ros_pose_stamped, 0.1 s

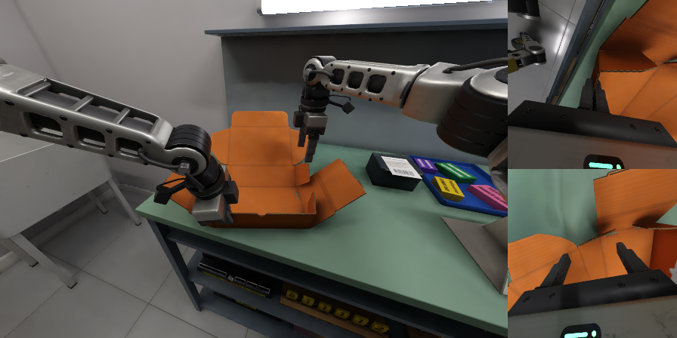R 585 -155 996, 1 0 -100, -100 2 -1, 85. L 394 61 918, 20 -17 -96, 98 -1 21, 3. Base. Head 0 34. Camera 127 0 1240, 82 0 -57, 0 -100 0
right_pose: {position: {x: 0.5846, y: -0.1555, z: 0.9958}, orientation: {x: -0.702, y: 0.713, z: -0.002, w: 0.003}}
right_gripper: {position: 0.0851}
left_pose: {position: {x: 0.3938, y: 0.0609, z: 0.9183}, orientation: {x: 0.711, y: 0.691, z: 0.013, w: 0.133}}
left_gripper: {position: 0.0026}
base: {forward: 0.0000, left: 0.0000, turn_left: 0.000}
head: {pan: -0.002, tilt: 0.602}

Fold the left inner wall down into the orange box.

right_pose: {position: {x: 0.5853, y: -0.1556, z: 0.9750}, orientation: {x: -0.702, y: 0.713, z: -0.001, w: 0.002}}
left_pose: {position: {x: 0.4063, y: 0.0613, z: 0.9164}, orientation: {x: 0.708, y: 0.700, z: -0.035, w: 0.085}}
left_gripper: {position: 0.0000}
base: {forward: 0.0001, left: 0.0000, turn_left: 0.000}
head: {pan: 0.000, tilt: 0.599}
